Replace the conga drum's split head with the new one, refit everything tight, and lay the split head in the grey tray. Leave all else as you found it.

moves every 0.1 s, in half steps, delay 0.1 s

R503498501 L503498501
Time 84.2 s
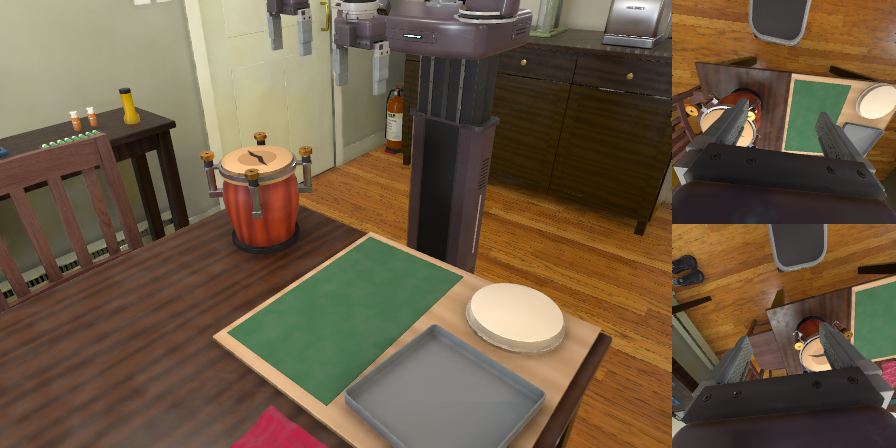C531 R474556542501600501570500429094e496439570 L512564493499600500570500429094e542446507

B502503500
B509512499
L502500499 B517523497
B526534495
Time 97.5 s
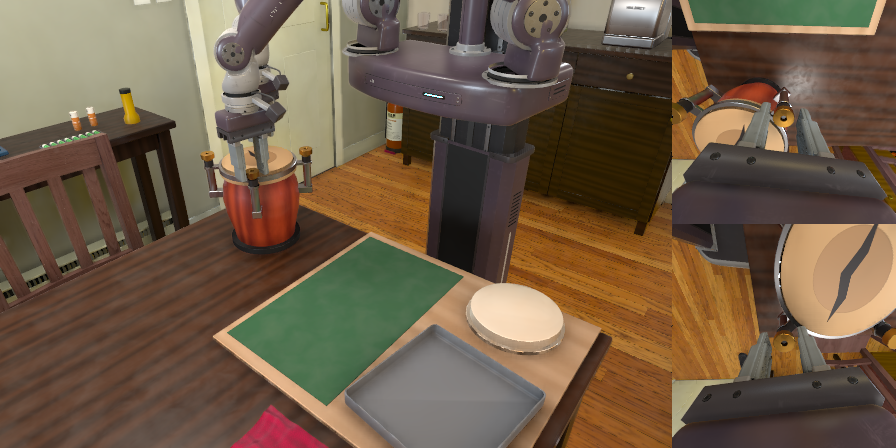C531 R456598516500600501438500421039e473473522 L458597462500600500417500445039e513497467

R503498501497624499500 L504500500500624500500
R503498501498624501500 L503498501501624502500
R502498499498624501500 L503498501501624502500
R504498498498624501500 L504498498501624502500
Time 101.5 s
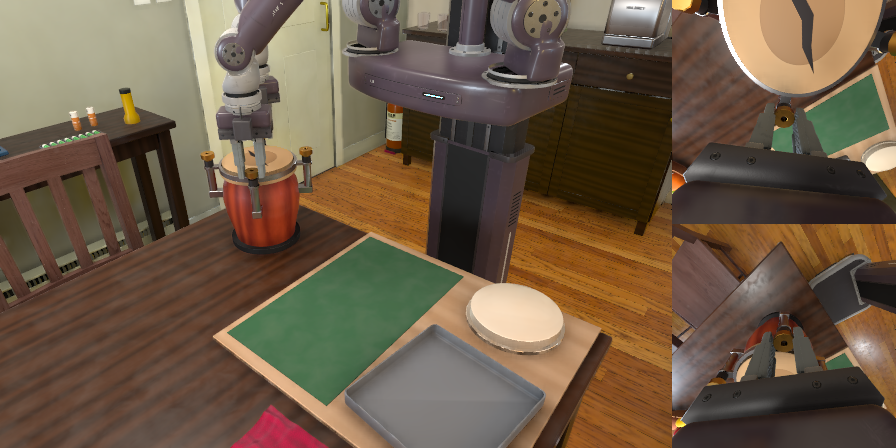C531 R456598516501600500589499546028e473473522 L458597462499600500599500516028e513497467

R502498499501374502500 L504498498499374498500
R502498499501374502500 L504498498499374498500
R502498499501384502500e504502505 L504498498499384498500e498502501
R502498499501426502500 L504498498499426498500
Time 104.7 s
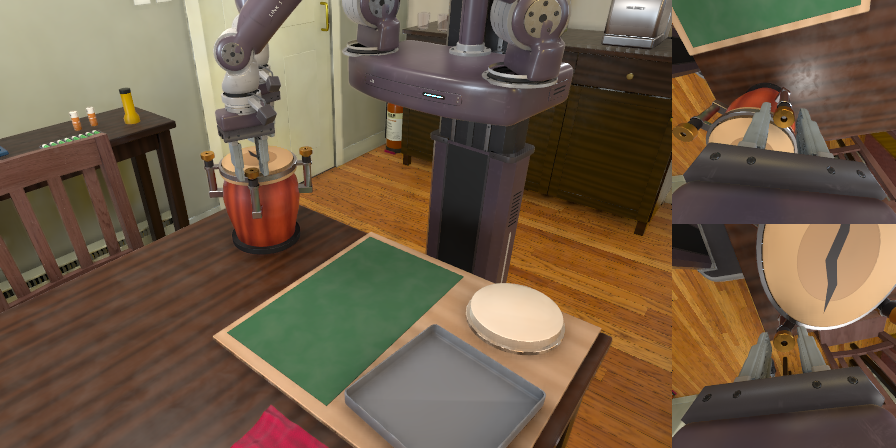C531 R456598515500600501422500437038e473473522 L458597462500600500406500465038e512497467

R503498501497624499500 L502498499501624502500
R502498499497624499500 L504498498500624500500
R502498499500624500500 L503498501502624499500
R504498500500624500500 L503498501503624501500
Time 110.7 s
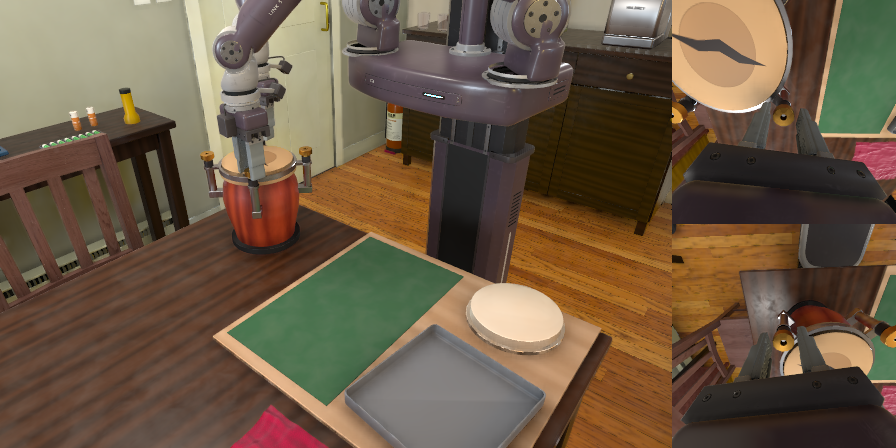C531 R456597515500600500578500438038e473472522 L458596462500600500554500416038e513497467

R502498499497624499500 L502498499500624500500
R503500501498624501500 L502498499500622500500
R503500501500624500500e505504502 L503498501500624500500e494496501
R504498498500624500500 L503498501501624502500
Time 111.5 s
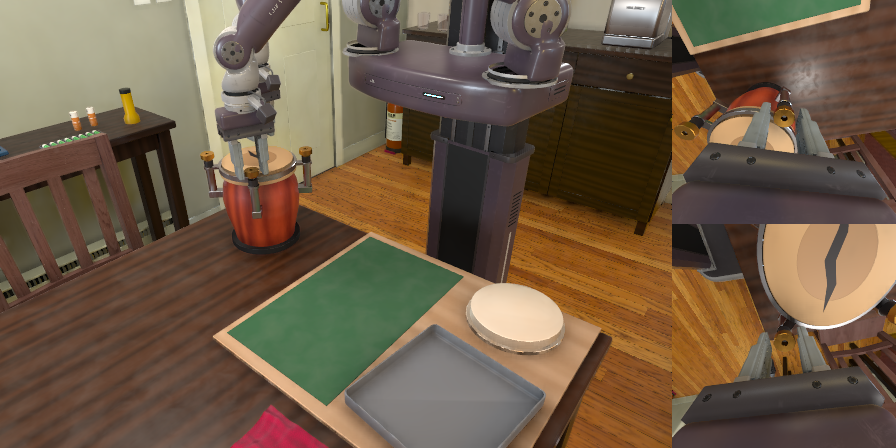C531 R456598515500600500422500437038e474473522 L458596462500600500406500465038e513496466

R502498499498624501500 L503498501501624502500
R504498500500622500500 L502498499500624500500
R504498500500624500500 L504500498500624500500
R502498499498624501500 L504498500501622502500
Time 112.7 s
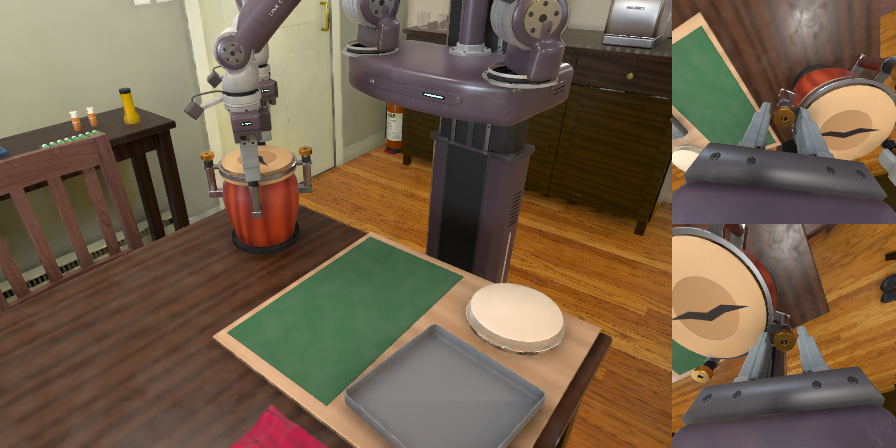C531 R456598515500600500445500584038e474473522 L458596462500600500474500597038e513496467

hold
hold
hold
hold
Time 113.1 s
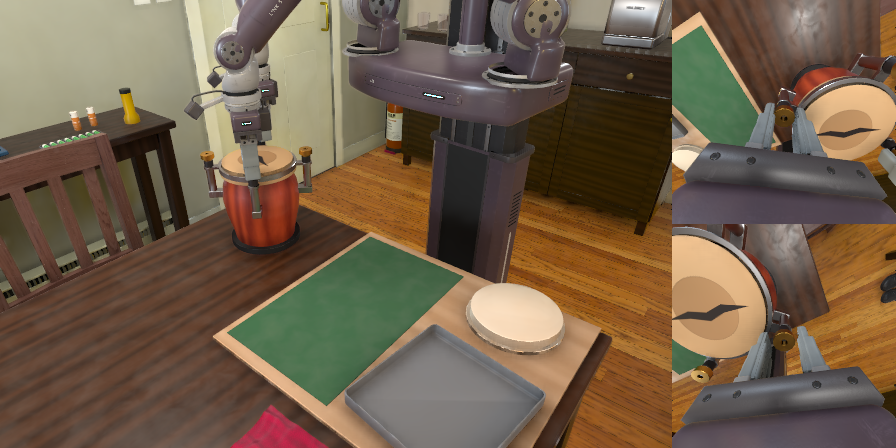C531 R456598516500600500445500584038e474473522 L458596462500600500474500597028e513496467

hold
R502498499501492502500 L504498498500492500500
R502498499501452502500 L504498498500452500500
R502496499501408502500 L504498498500408500500
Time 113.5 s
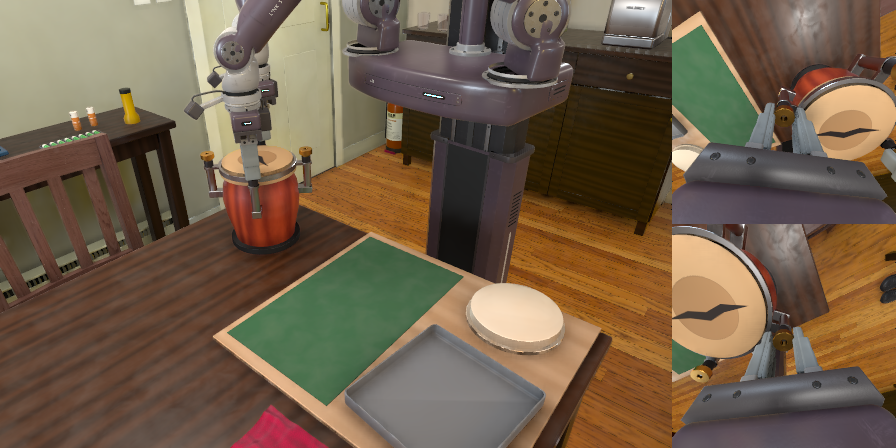C531 R456598516500600500444500583028e474473522 L458596462500600500473500596028e513496467

R502496499501386502500 L504496498500386500500
R502496499501380502500 L504496498500382500500
R502496499501380502500 L504496498500380500500
R504496500503380501500 L504496498499380498500
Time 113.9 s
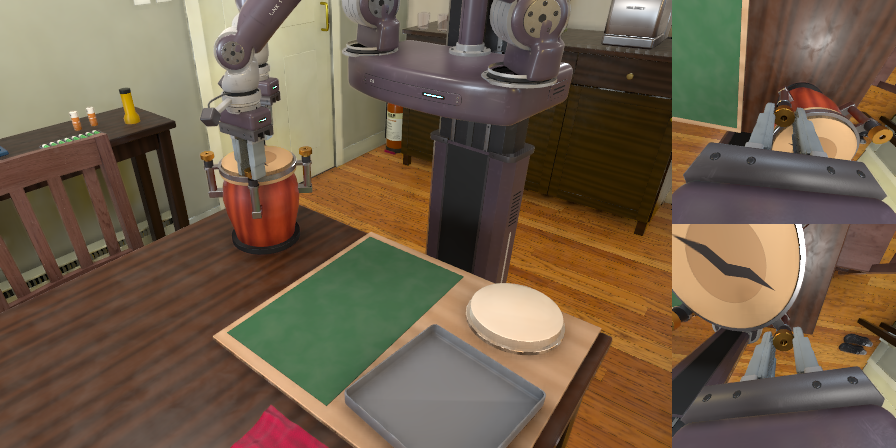C531 R456598516500600500403500523028e474473522 L458596462500600500415500553028e513496466

R504496500503382501500 L504496498499382498500
R504496500502382499500 L504496498497382499500
R504496500502382499500 L504494498497380499500
R504496500500382500500 L504494498497380499500
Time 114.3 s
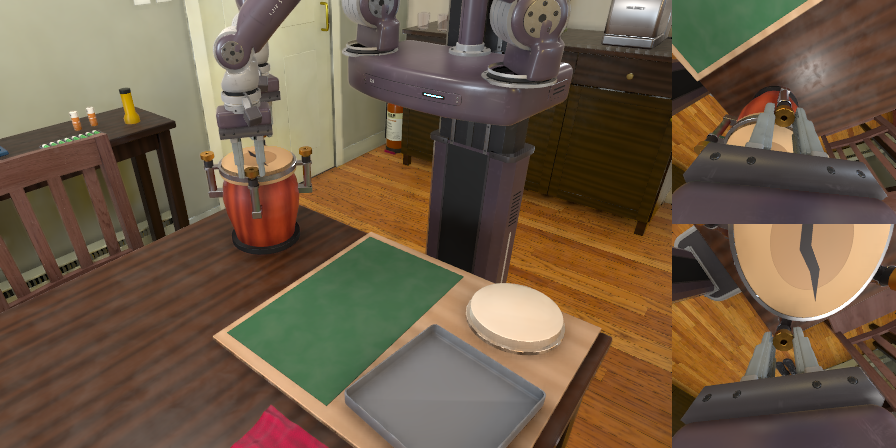C531 R456597516500600500419500441028e474472522 L458596462500600500405500470028e513496466

R504496500500380500500 L504496498500380500500
R504496500503388501500 L504496500500390500500
R504496500503428501500 L504496498500430500500
L504496500498472501500
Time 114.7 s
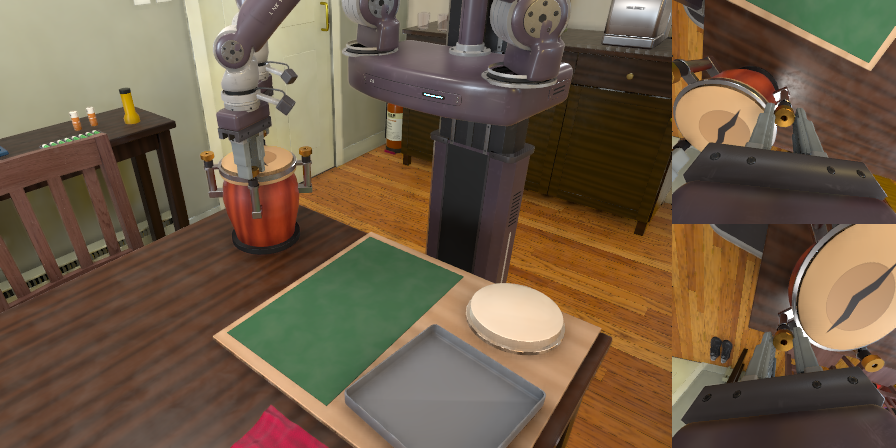C531 R456597516500600500489500401028e474472523 L458595462500600501459501409028e513496466

R504498500500496500500
L504498500
hold
R504496500 L504496498
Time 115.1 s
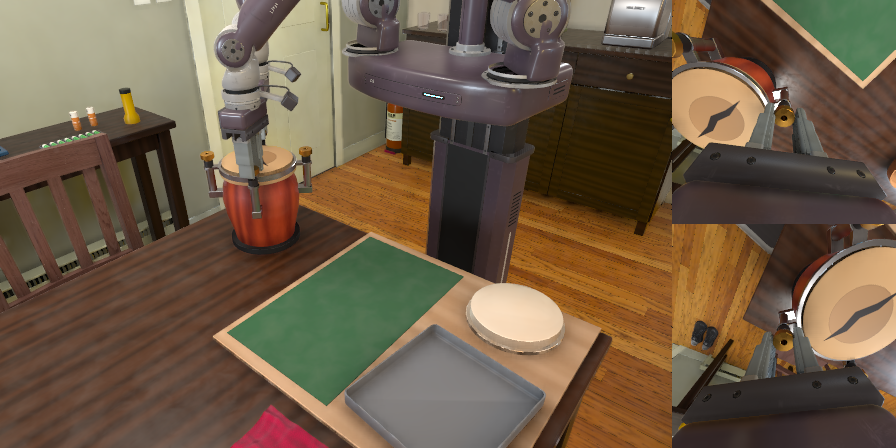C531 R456597515499600500502500400028e474472522 L458595462499600500470500405028e513496467

R504486500 L504486498
R508472499 L509472496500498500500
R523460488500492500500 L535466480500486500500
R542458472500484500500 L568468461500472500500
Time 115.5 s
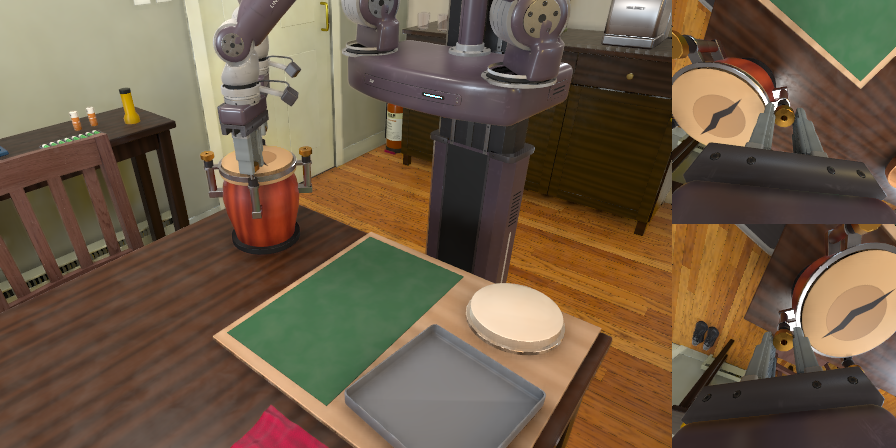C531 R456594515499600500502500400028e476470523 L458593462500600500471500404028e514494466

R562470448500476500500 L601480446500454500500
R578488430499470498500 L622492439499442498500
R583498421499468498500 L632502437501438497500
R582498415499466498500 L633506440501436497500
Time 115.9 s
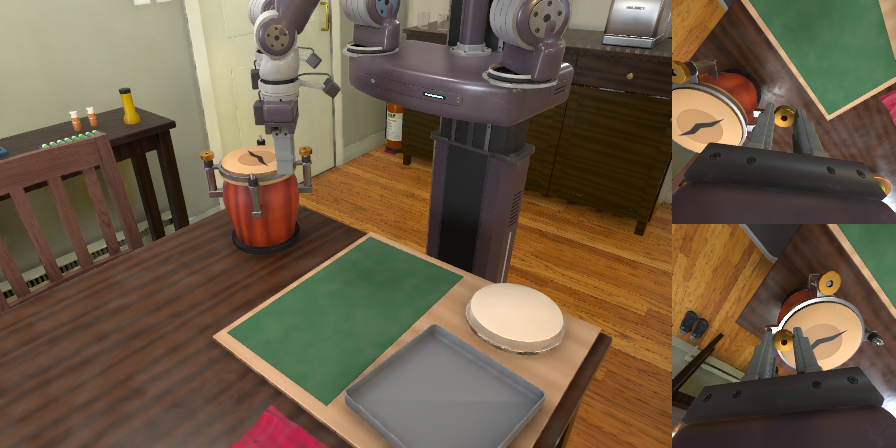C531 R469589504499600501520501402028e486465518 L480589450499600500506500400028e524482461

R583498412499466498500 L633512445499436498500
R584502410497466499500 L633520449498436496500
R584514408497468499500 L631530454498436496500e535488456
R579530408498468496500 L629538460499438498500e531500451
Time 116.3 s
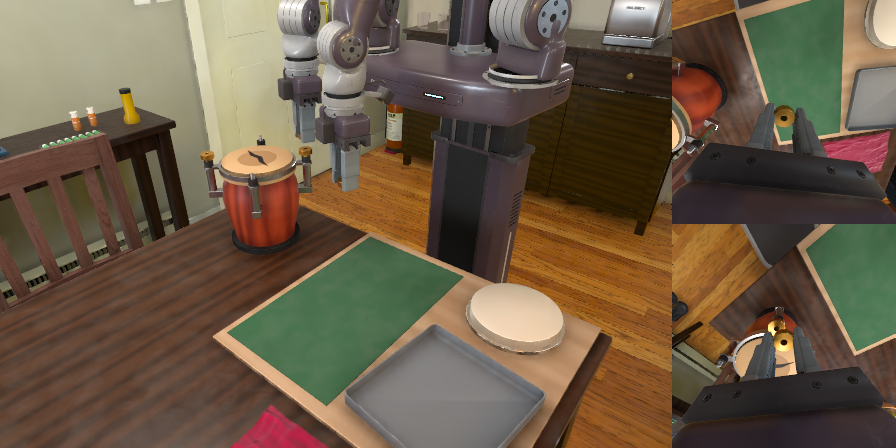C531 R486589486499600501543501410028e497465507 L507593439500600501549501413028e536475453

R569560414498466496500 L621550463499448498500e525516443
R559590425497466499500 L613564469499462498500
R546610442497466499500 L599580475499480498500
R538622457497468499500 L582594483e490582419
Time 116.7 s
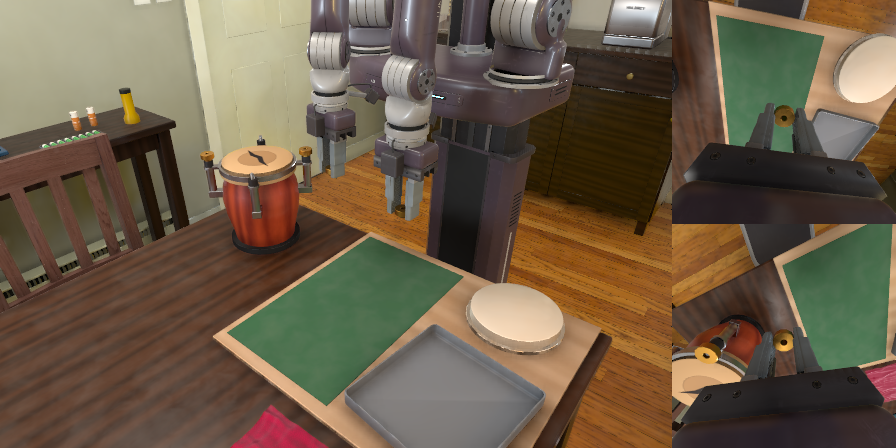C531 R499604469499600501563501423028e504476490 L531605431500600501575501434028e541478441

R529628467497474499500 L559610491
R526630475497482499500 L539618500498500501500
R522614481497490499500 L519610507
R518596487 L503594512
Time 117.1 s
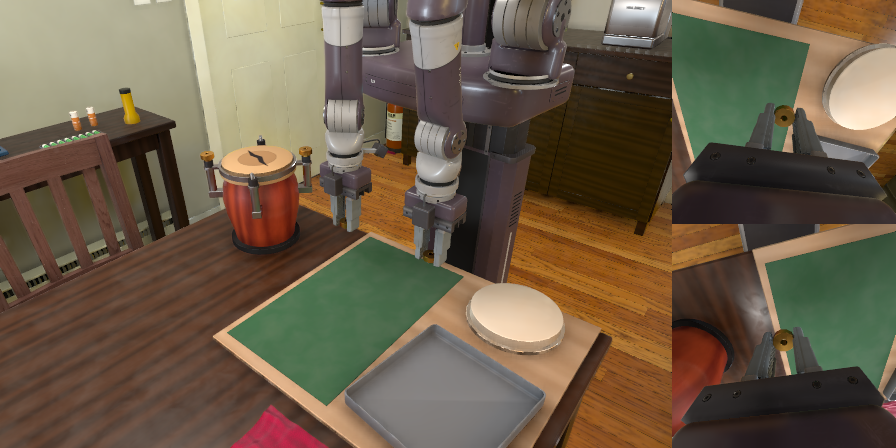C531 R504627463500600501575501434028e506500474 L541625429500600501576501435028e538498426

R511570495 L498570510
R503550501498500501500 L499548507
R499530503 L499530503
R499520503 L501518502
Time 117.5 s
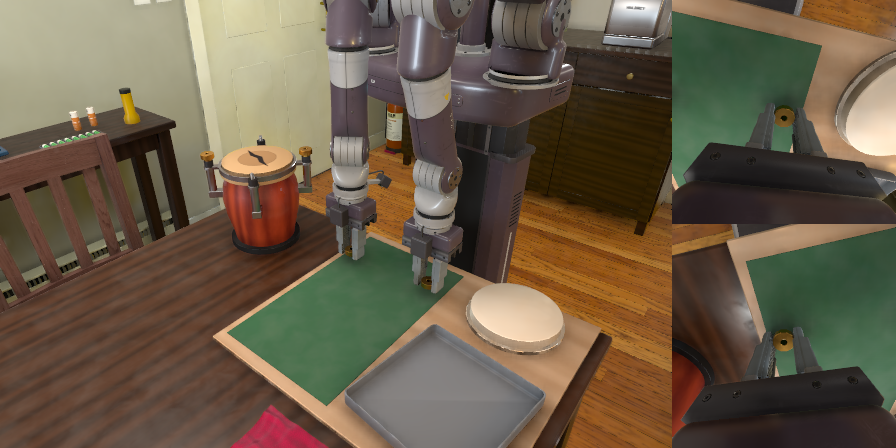C531 R506643461500600500576500435028e508516469 L541641430500600500576500435028e534515423

Re504512514 L501508502
R501502502
Re502504514
Re502504514
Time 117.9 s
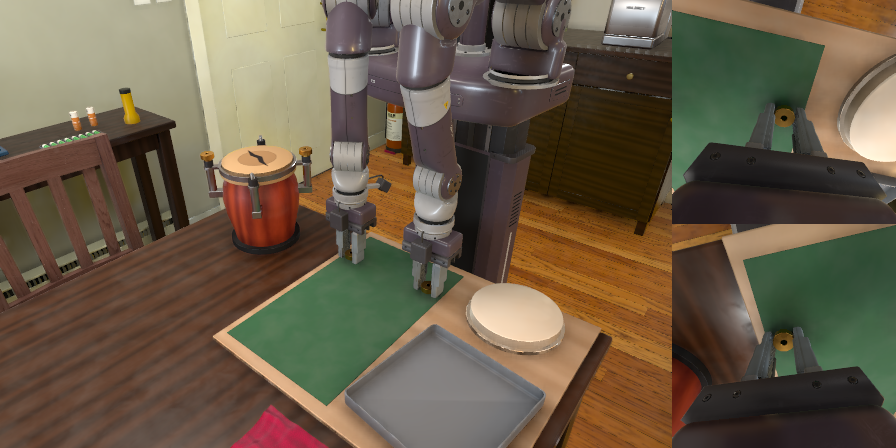C531 R506645461500600500576500435028e508518469 L541644430500600500576500435028e534518423

Re502504514
Re502504514
Re502504514 L499498503
Re502504514 L497498503
Re502504514
Re502504514
Re502504514
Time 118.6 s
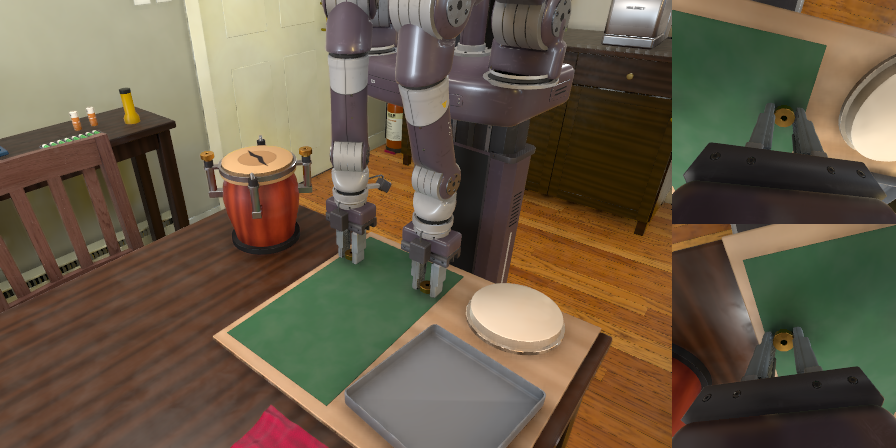C531 R506645461500600500576500435028e508518469 L541644430500600500576500435028e533518423

Re502504514
hold
hold
L501500502
L501502502
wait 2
R501502502500500500517 L499500503500500500516
hold
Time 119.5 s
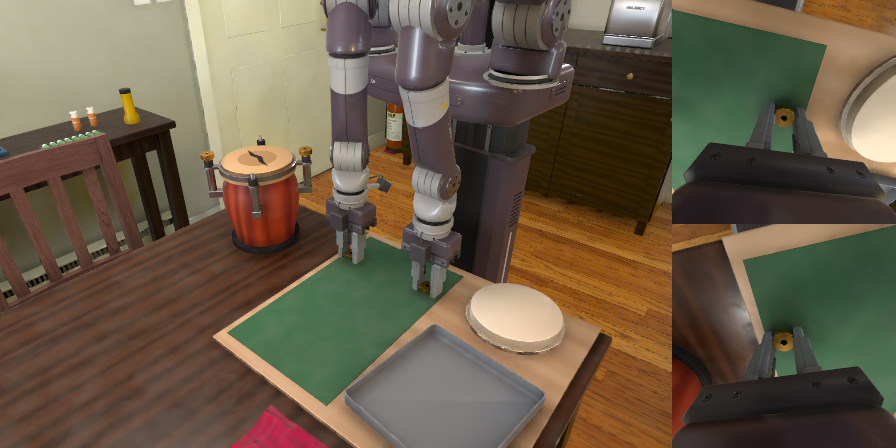C531 R506645461500600500576500435028e508518469 L541644430500600500576500435028e533518423

hold
R499498503
R499496503 L501496502
R501492502 L501492502
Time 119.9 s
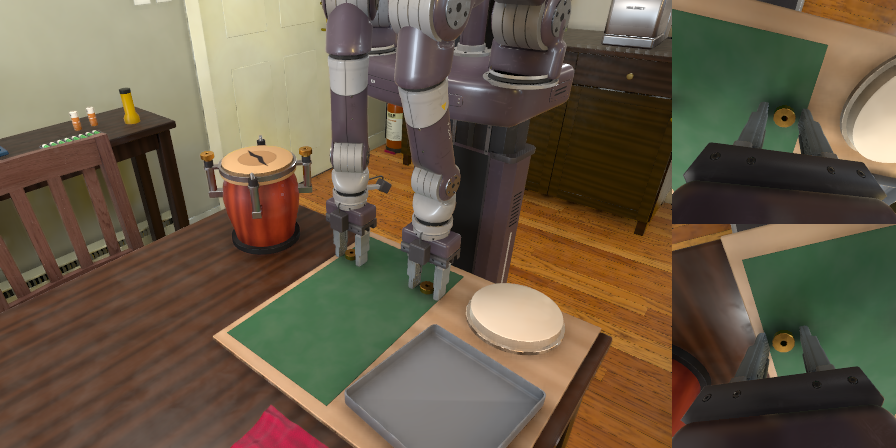C531 R506646461500600500576500435045e508519469 L541644430500600500576500435044e533519423

R501486502 L501486502
R501478502 L501478502
R499466503 L501468502
R494442507 L504444498
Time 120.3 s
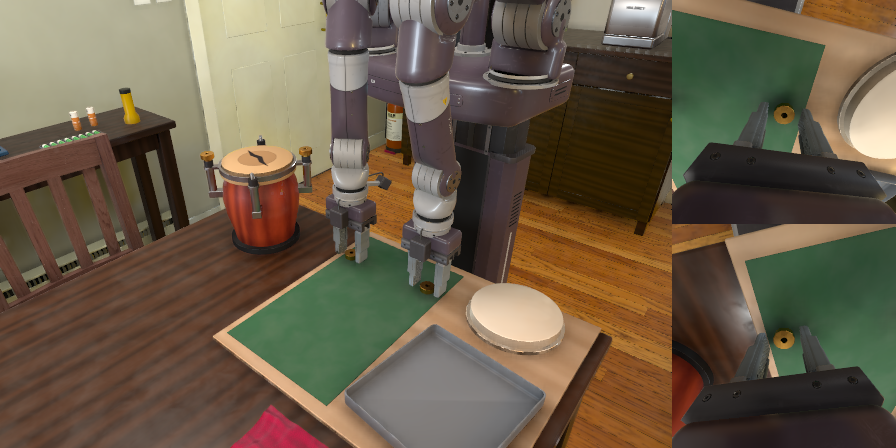C531 R506643461500600500576500435045e508516469 L541642430500600500576500435044e534516423

R486414513 L505418498
R481388517500506500500 L502394504
R475374518500514500500 L493382514
R465368520500528500500 L479382527
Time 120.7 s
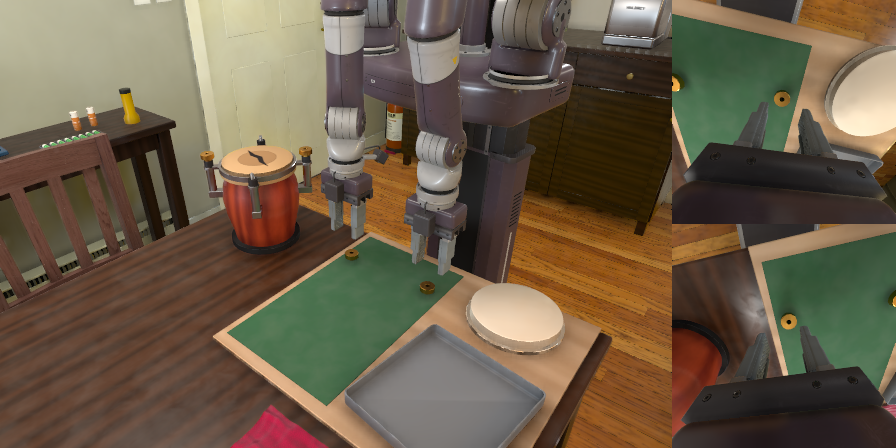C531 R504627463500600500575500434045e506500474 L542626430500600500576500435044e537500426

R453368523500542500500 L467388539
R437376526502556499500 L454402554
R423390528502564499500 L448416565502506499500
R410418529502566499500 L444432571502528499500
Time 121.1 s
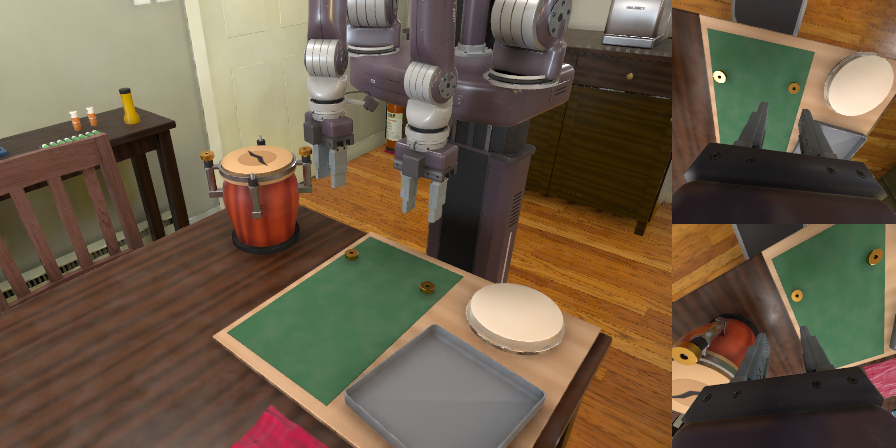C531 R497603466500600499559499419045e503477490 L537605436500600500576500435044e542477442

R401446529503566501500 L444446571500554500500
R401474529503568501500 L443460569500584500500
R405490527501568502500 L443470567502606499500
R411498527501566502500 L443476569502614499500
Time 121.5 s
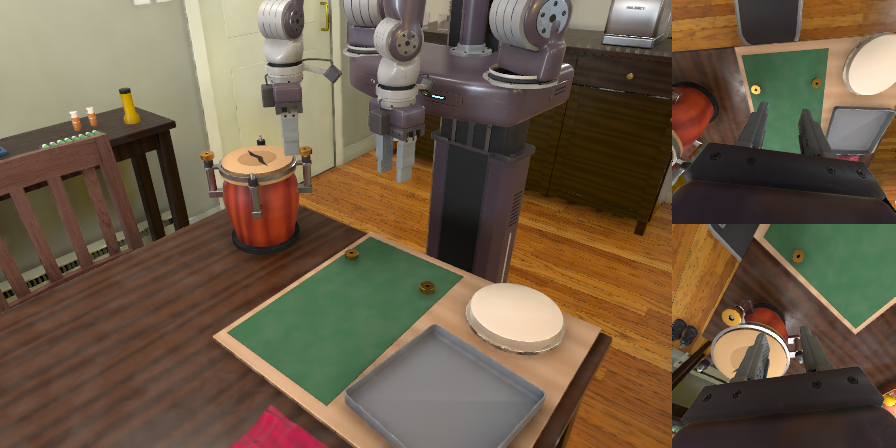C531 R476588472500600500509500400045e494469501 L524592451500600499548499412044e543468458

R413498526501566502500 L442480570503616501500
R415498525501568502500 L438484572503618501500
R419500525500568500500 L433488572503620501500
R423500524500566500500 L432492572502618499500
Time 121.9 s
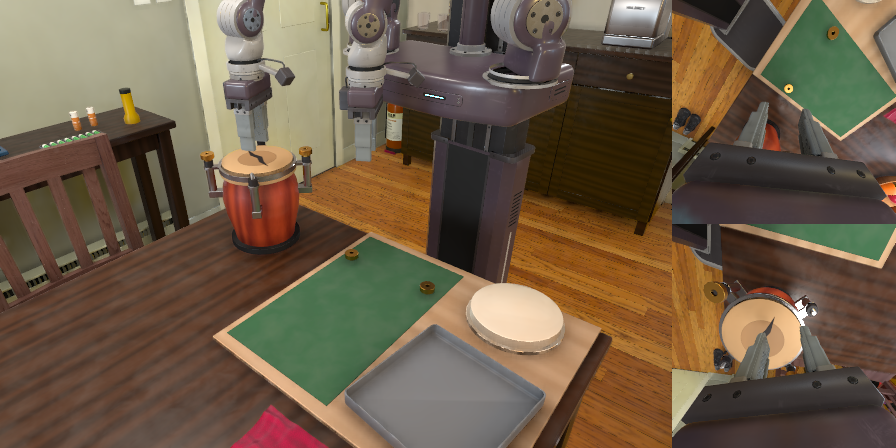C531 R458587477500600500463500407045e484472505 L512587465500600499469499405044e540467468

R424498525501566502500 L429494571502618499500
R428498526501566502500 L427496568503618501500
R433498526501566502500 L428498565503618501500
R445498525501566502500 L435498555503618501500
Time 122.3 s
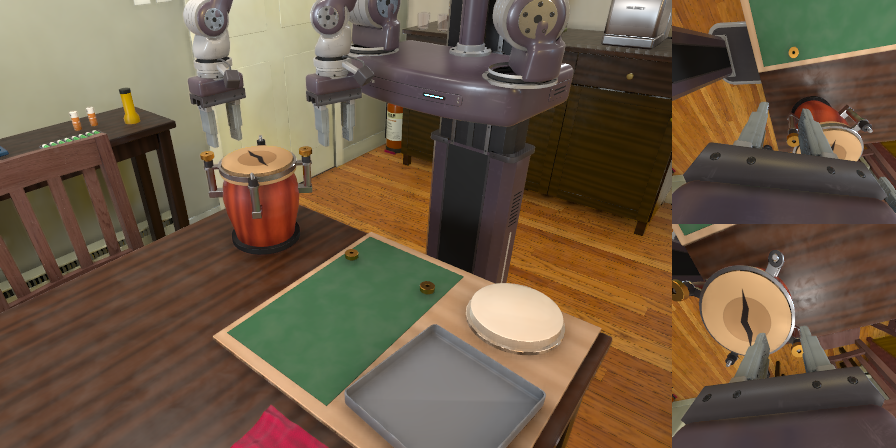C531 R442587483501600500424501435045e476475508 L497586480501600499408500460044e534471477

R459500521501564502500 L442498546503616501500
R478498514499554503500 L453498532503598501500
R492498510499542503500 L465500520503574501500
R501498506500524500500 L481500511501540502500
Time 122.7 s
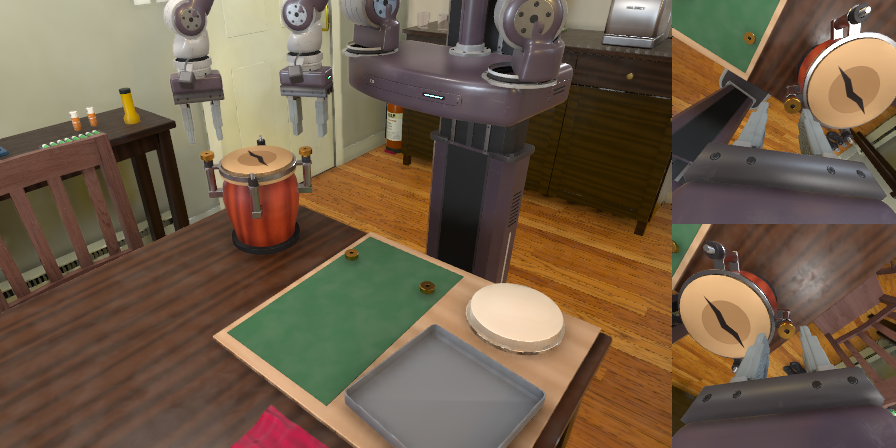C531 R432588487500600500404500474045e471477511 L485586489501600499407501538044e528476482

L495500504501514502500
hold
hold
hold
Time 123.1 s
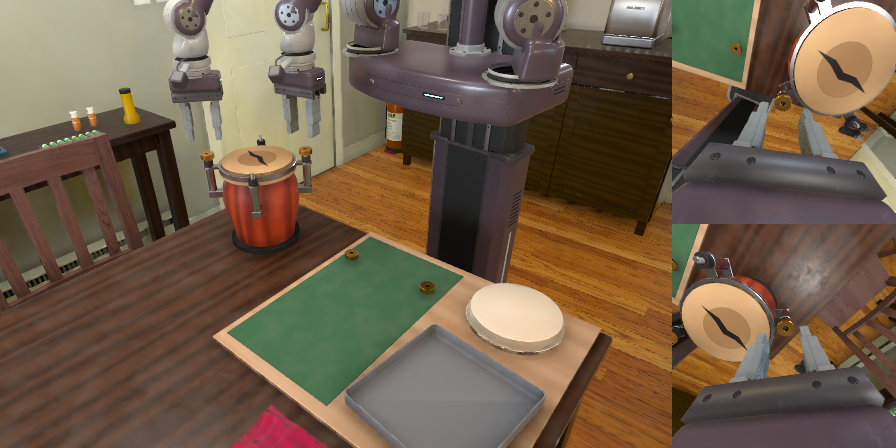C531 R432588488500600500401500484045e471477511 L482586491500600500416500554044e527477482

hold
L504498498
L505498498
hold
hold
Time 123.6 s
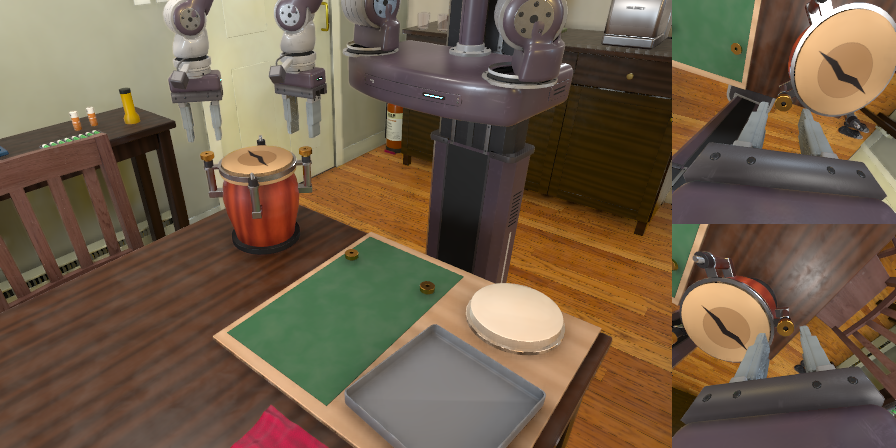C531 R432588488500600500401500484045e471477511 L482586490500600500416500554044e527477482

hold
R500508500501532502500 L503510501500532500500
R498522501500566500500 L503524501501566502500
R501536502498594501500 L504538500501594502500
R501542502498606501500 L502544499500606500500
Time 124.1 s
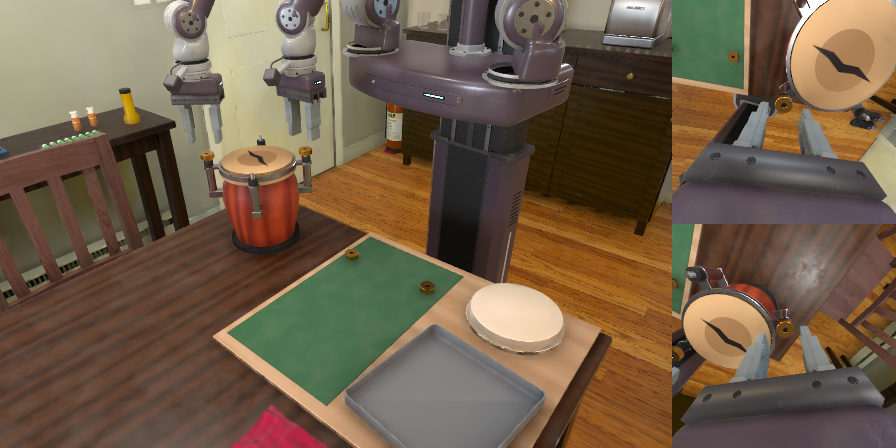C531 R432590488500600500400500506045e470479511 L482589490500600500430500571044e526478483

R502534499500600500500e481520487 L502538499500602500500e488520503
R502522499500584500500 L504524500501584502500
R504510498498550501500 L504510500501550502500
hold
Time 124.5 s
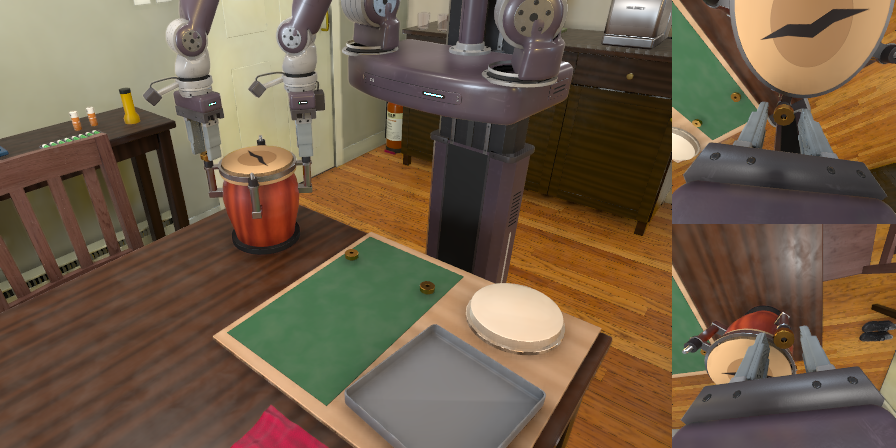C531 R431597488500600500427500569045e466483508 L482596490500600500492500600044e523483483

hold
hold
R503498501501500502460 L502498499500500500460
R503498501501500502460 L502498499500500500460
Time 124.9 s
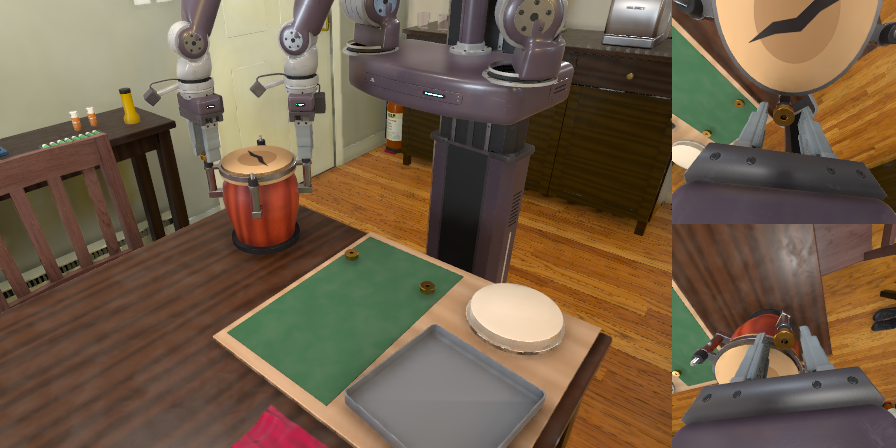C531 R432598488500600500433500574045e466483509 L482597490500600500500500600044e523484483

R504498498500500500467 L502498499500500500464
hold
R504498498500492500500 L502498499500490500500
R504496498500450500500 L502498499500450500500
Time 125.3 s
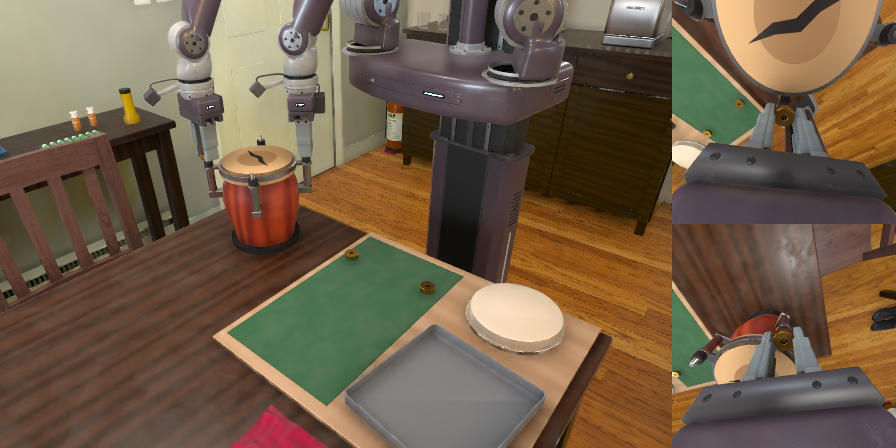C531 R431598488500600500433500574028e466483508 L482597490500600500500500600028e523484483

R504496500503404501500 L502498499500404500500
R504496500503380501500 L502498499500380500500
R504496500503376501500 L502498499500374500500
R504496500503374501500 L502498499498374501500
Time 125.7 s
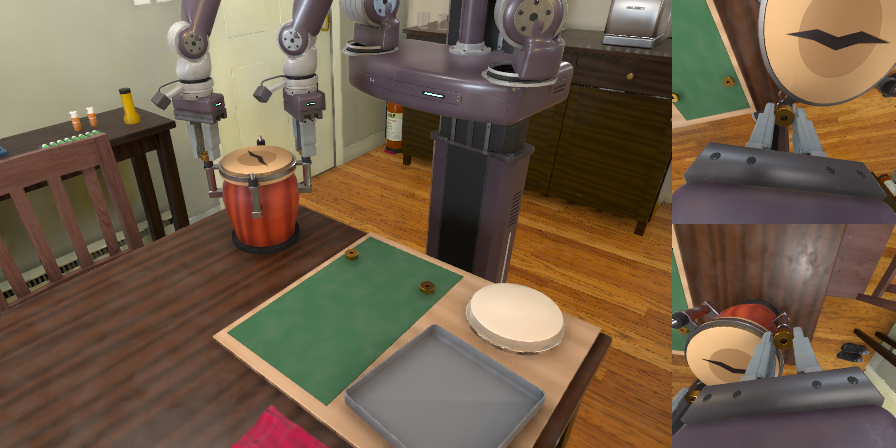C531 R431598488500600500404500527028e466483509 L482597490500600500447500585028e523484483

R504496500501374502500 L502498499498374501500
R504496500501374502500 L504498498498374501500
R504496500501374502500 L504498498497374499500
R504496500501374502500 L504498498499374498500
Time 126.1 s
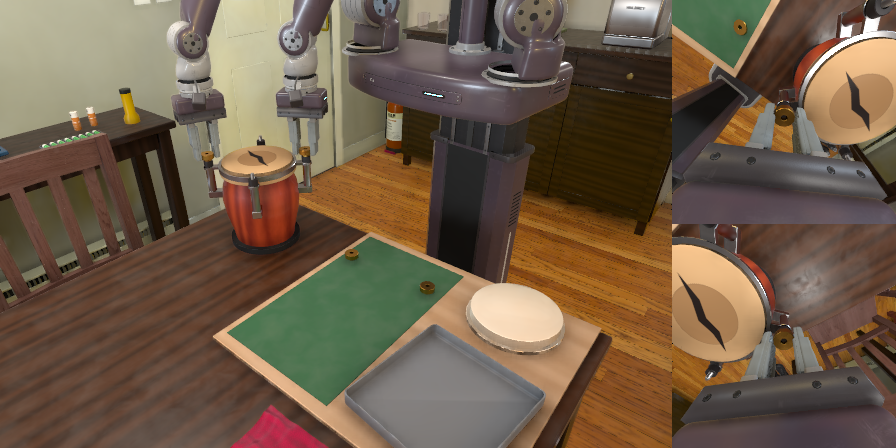C531 R431598488500600500419500442028e466483509 L482597490500600501401500511028e523484483

R504496500501374502500 L504498498499374498500
R504496500501374502500 L504498498499376498500
R504496500503376501500 L504498498499376498500
R504496500503376501500 L504498498499374498500
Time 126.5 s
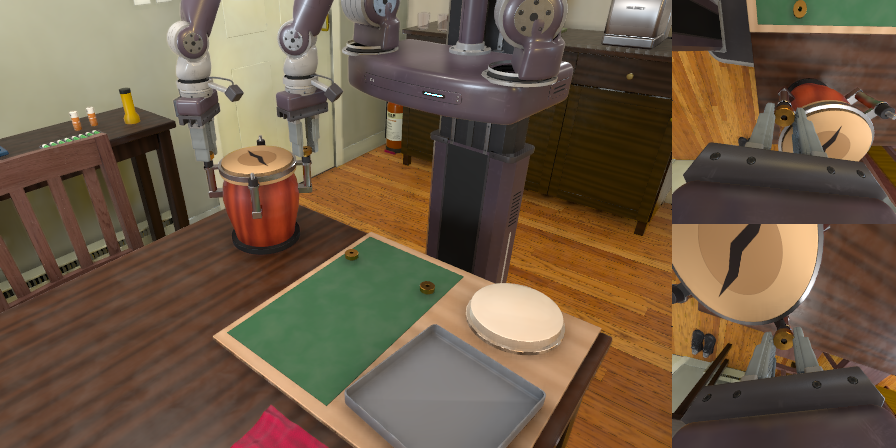C531 R431598488500600500496500400028e467483509 L482597490500600500430500429028e523484483

R504496500503376501500 L504498498499376498500
R505496502503374503500 L504498498500376500500
R505496502503374503500 L504498498498376501500
R504496500503376503500 L504498498497376499500
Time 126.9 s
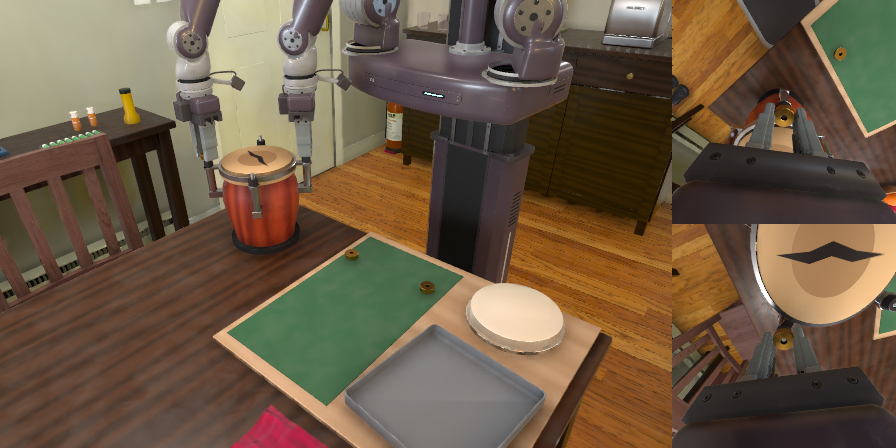C531 R431598488500600499567499426028e467483509 L482597490500600500501500400028e523484483

R504496500503376503500 L502498499497374499500
R504496500502374504500 L502498499497374499500
R504496500501374502500 L502498499497376499500
R504496500501374502500 L502498499497376499500
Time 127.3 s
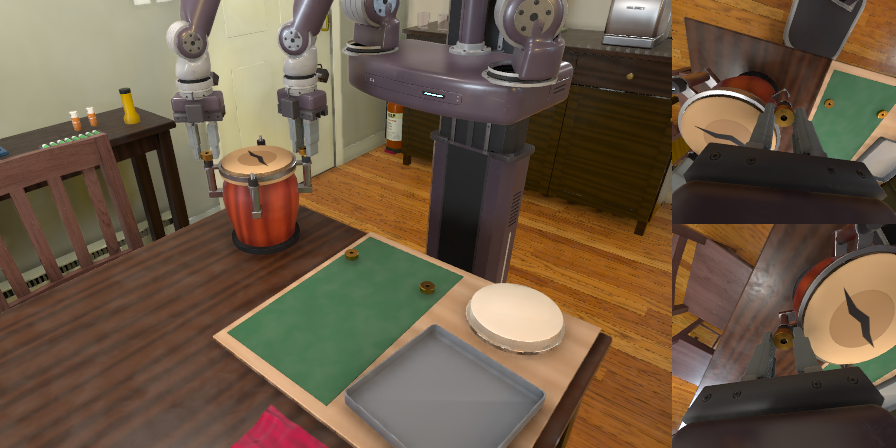C531 R431598488500600500600500507028e467483509 L482597490500600501579500439028e523484483

R504496500501376502500 L502498499497376499500
R504496500501376502500 L502498499499376498500
R504496500501374502500 L502498499500374500500
R504496500501374502500 L502498499500374500500
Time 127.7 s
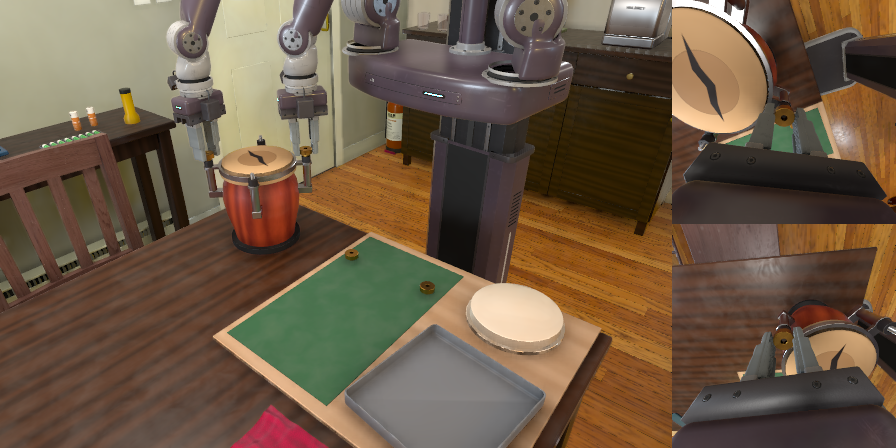C531 R432598488501600500557500582028e467484509 L482597490500600500597500523028e523484483

R504496500501384502500 L502498499500384500500
R504496498501426502500 L502498499499426498500
R504496498501470502500 L502498499499470498500
Le493494503
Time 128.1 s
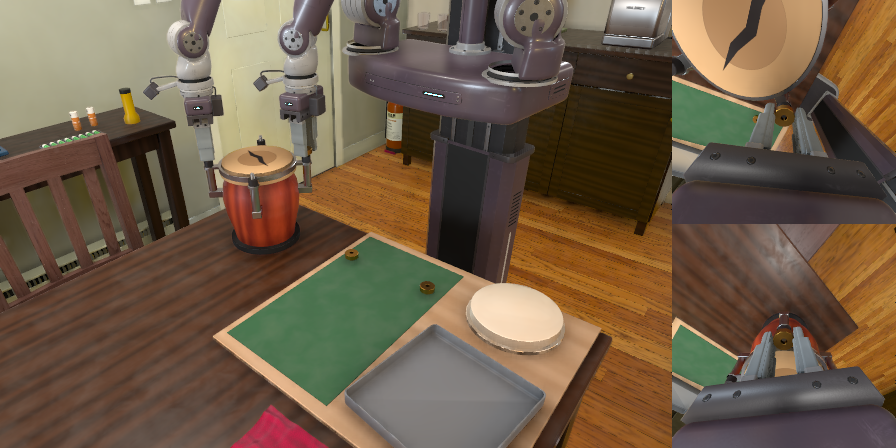C531 R432598488500600500476500597028e467483509 L482597490500600500547500588028e523484483

hold
hold
hold
R504496500500506500510 L502498499500506500510
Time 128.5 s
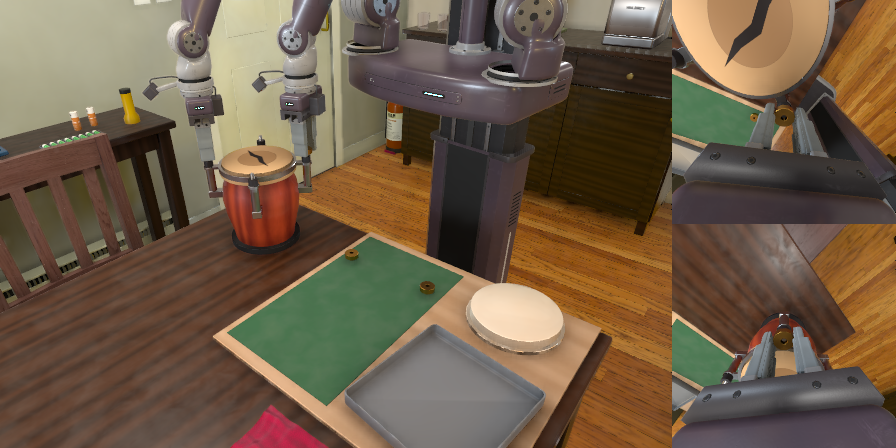C531 R432598488500600500470500595028e467483509 L482597490500600500541500591028e523483483

R504496500500518500500 L502498499500518500500
R502498499500556500500 L504498500500558500500
R502498499500596500500 L504498500501598502500
R503498501500620500500 L503500501501620502500
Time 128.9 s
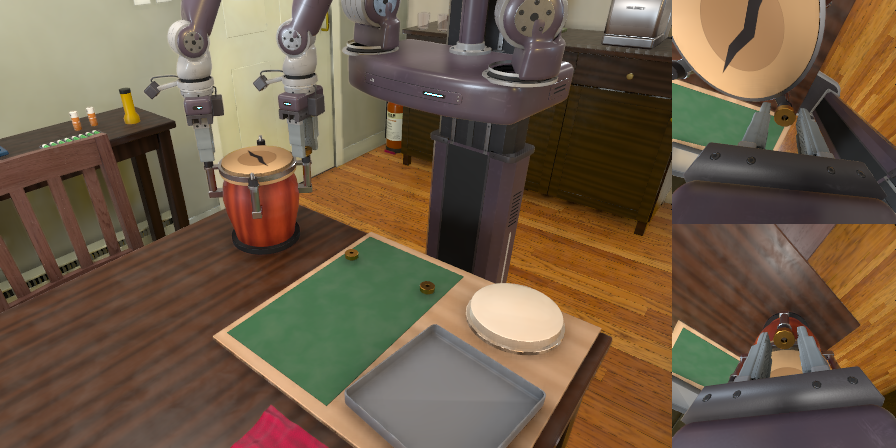C531 R432598488500600500488500599038e467483509 L482596490500600500557500582038e523483483

R503498501500624500500 L503500501500624500500
R503498501498624501500 L503498501500624500500
R502498499498624501500 L504498498502624499500
R503498501500624500500 L504500498502624499500
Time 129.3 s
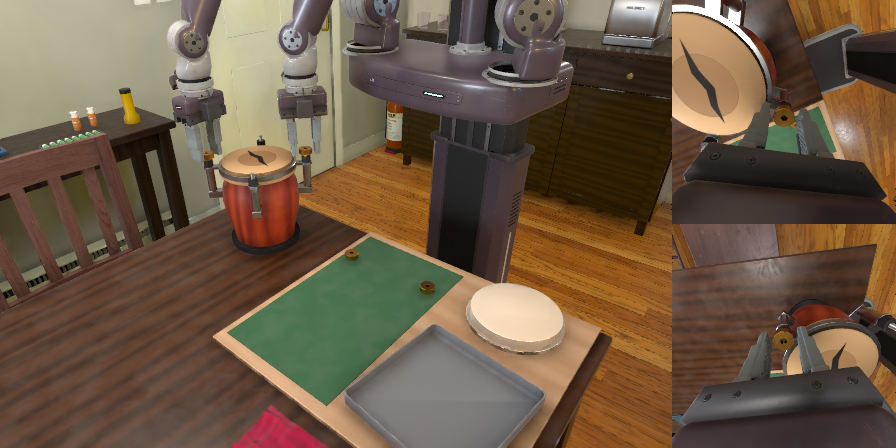C531 R432598488500600500568500574038e467483509 L482597490500600500600500509038e523484483

R504498500499624498500 L502500499502624499500
R504500500499624498500 L503498501501624502500
R502498499497626499500 L503498501501624502500
R502498499498624501500 L503498501500624500500
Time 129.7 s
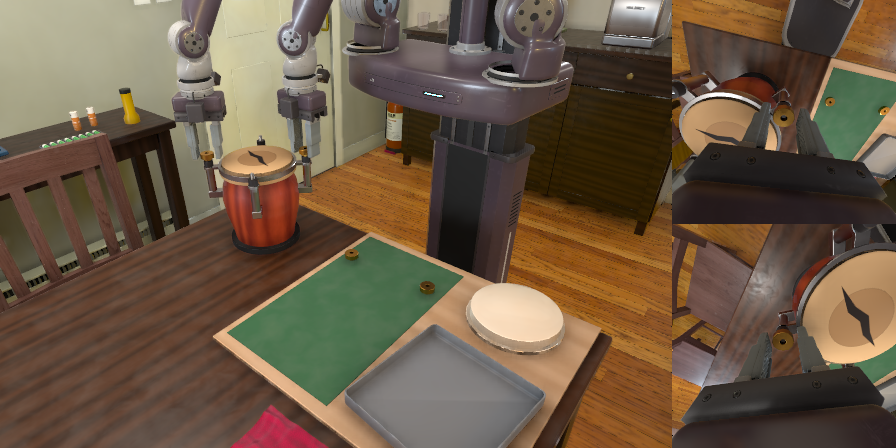C531 R432598488500600500600500493038e467484509 L482597490500600500569500428038e523484483

R503498501500624500500 L502498499500624500500
R504498500499624498500 L502500499502624499500
R502498499497624499500 L502500499502624499500
R502498499498624501500 L502498499501624502500
